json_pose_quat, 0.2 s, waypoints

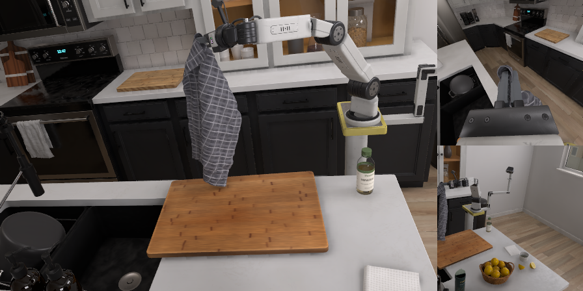R 381 -528 558, -54 -83 -14, -84 54 0, 2. Camera 1486 -233 819, -84 -23 -49, -17 97 -16
{"arm": {"position": [0.381, -0.528, 0.558], "rotation": [0.576, 0.362, -0.663, 0.313], "gripper": 0.002}}

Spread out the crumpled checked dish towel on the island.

{"arm": {"position": [0.378, -0.537, 0.596], "rotation": [0.621, 0.334, -0.630, 0.326], "gripper": 0.000}}
